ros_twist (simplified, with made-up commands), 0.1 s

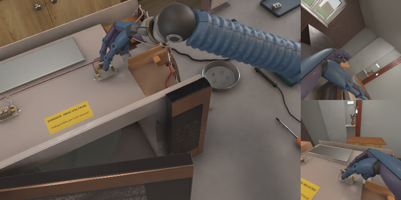R 932 -444 358, 43 55 -71, 79 -61 0, 4, tips 16 25 145, 16 52 142, 6 36 76, -9 36 58. L 655 47 637, 65 -75 9, -76 -65 6, 116, tips 15 27 139, 23 -111 142, 6 -111 142, -11 -111 137. Camera 519 33 1037, 30 -50 -82, -90 -44 -6

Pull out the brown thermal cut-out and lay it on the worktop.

right_twist: {linear: {x: -0.004, y: -0.004, z: 0.022}, angular: {x: 0.00, y: 0.00, z: 0.00}}
right_gripper: {position: 0.000}
right_thumb: {thumb_x: 0.000, thumb_y: 0.000, thumb_z: 0.000}
right_index: {index_x: 0.000, index_y: 0.000, index_z: 0.000}
right_middle: {middle_x: -0.002, middle_y: 0.002, middle_z: -0.011}
right_ring: {ring_x: 0.000, ring_y: 0.000, ring_z: 0.000}
left_twist: {linear: {x: 0.000, y: 0.000, z: 0.000}, angular: {x: 0.00, y: 0.00, z: 0.00}}
left_gripper: {position: 0.116}
left_thumb: {thumb_x: 0.000, thumb_y: 0.000, thumb_z: 0.000}
left_index: {index_x: 0.000, index_y: 0.000, index_z: 0.000}
left_middle: {middle_x: 0.000, middle_y: 0.000, middle_z: 0.000}
left_ring: {ring_x: 0.000, ring_y: 0.000, ring_z: 0.000}
